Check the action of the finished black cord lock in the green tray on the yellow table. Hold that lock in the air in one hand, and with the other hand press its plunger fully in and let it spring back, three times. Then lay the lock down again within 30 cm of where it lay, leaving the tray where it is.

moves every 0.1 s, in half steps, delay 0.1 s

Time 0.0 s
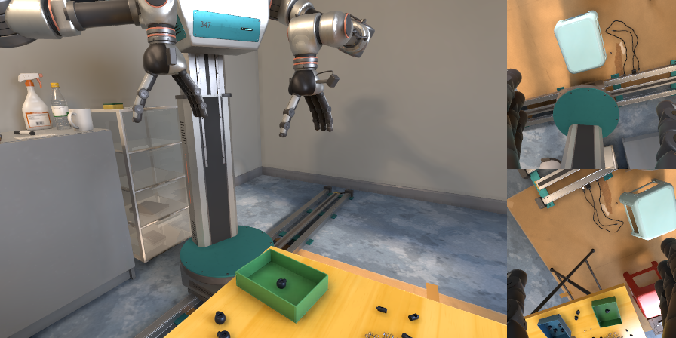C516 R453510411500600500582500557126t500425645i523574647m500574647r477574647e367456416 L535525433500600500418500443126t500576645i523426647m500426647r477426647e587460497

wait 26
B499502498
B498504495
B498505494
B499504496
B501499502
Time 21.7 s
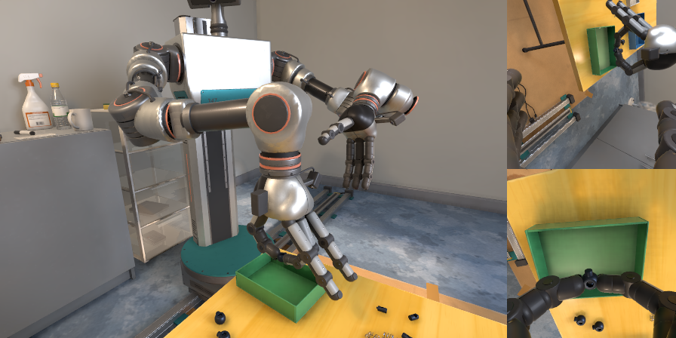C516 R509566344501600500573499432009t500485628i523601631m500511629r477601631e441510397 L546538389451564441442426468126t500576645i523426647m500426647r477426647e594518503

R498546499
R498544499
R500534500
R502520501
R500510500
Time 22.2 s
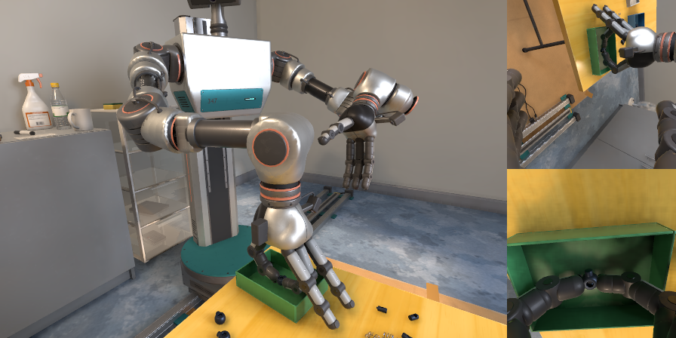C516 R509577344500600501572501431009t500485628i523601631m500511629r477601631e444514400 L546538389451564441441426468126t500576645i523426647m500426647r477426647e594518503

hold
hold
hold
Rt500505497i500501499m500492496r500501499
R500502500t500501500i500501500m500499500r500501500
Rt500499500m500501500
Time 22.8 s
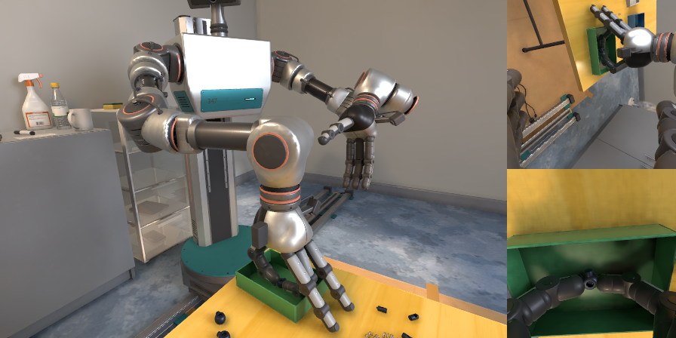C516 R509578344500600501572500431009t500485628i523601631m500511630r477601631e444514400 L546538389451564441442426468126t500576645i523426647m500426647r477426647e594518503

Rt500498500m500501500
Rt500498499i500500501m500501499r500500501
Rt500497500i500501500m500502500r500501500
Rt500496500m500503500
R502496501t500497500m500503500
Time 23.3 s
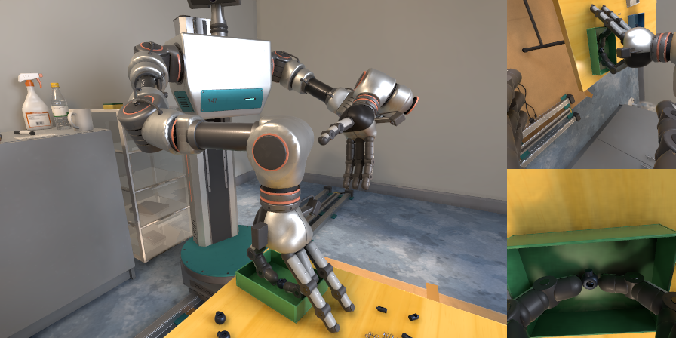C516 R509578344500600501572500431014t500482628i523601630m500514630r477601630e444514400 L546538389451564441442426468126t500576645i523426647m500426647r477426647e594518503

R502488501t500499500m500503500
R500480500
R498460499t500500501i500501499r500501499e488482488
R500438500m500501501e486474485
R500418500i500501499r500501499e487468483
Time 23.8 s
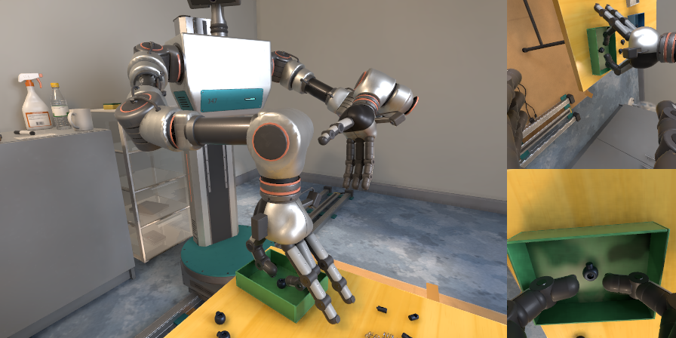C516 R509573344500600500572500431020t500480628i523601630m500518630r477601630e443513399 L546538389451564441442426468126t500576645i523426647m500426647r477426647e594519503

R500412500
R500416500
R500432500
R500462500
R500488500
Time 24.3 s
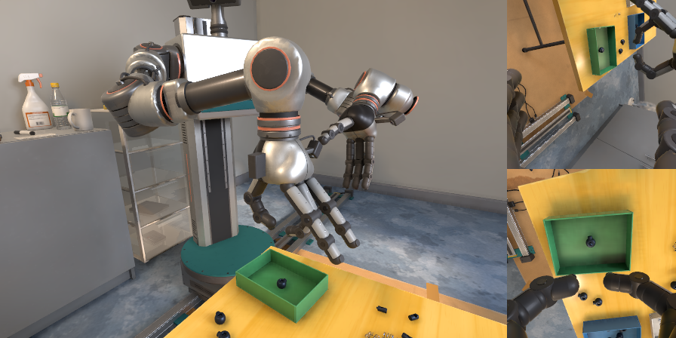C516 R509551344500600500572500431021t500480629i523602629m500518631r477602629e440504395 L546538389451564441442426468126t500576645i523426647m500426647r477426647e594519503

hold
hold
hold
hold
hold
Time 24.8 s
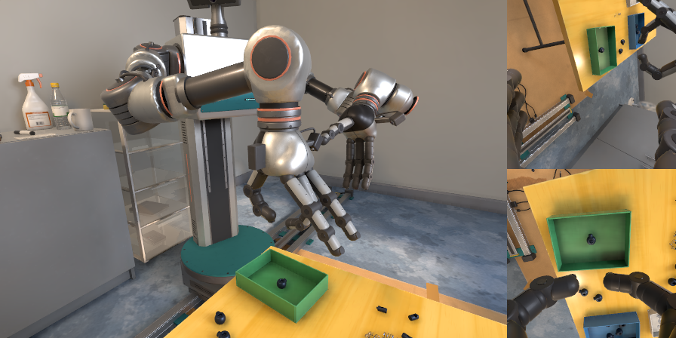C516 R509550345500600501572500431021t500480629i523602629m500518631r477602629e441504395 L546538389451564441442426468126t500576645i523426647m500426647r477426647e594519503

hold
hold
hold
hold
hold
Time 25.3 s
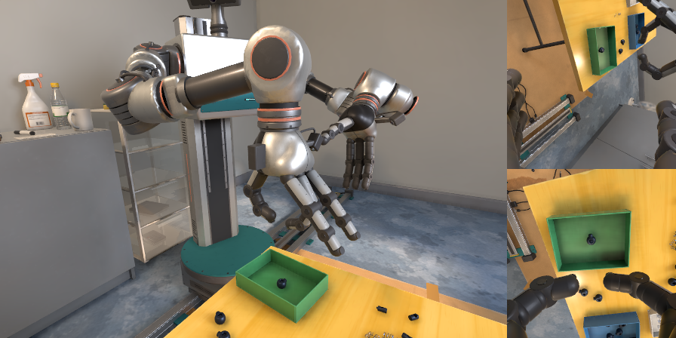C516 R509550344500600501572500431021t500480629i523602629m500518631r477602629e441504395 L546538389451564441442426468126t500576645i523426647m500426647r477426647e594519503

done
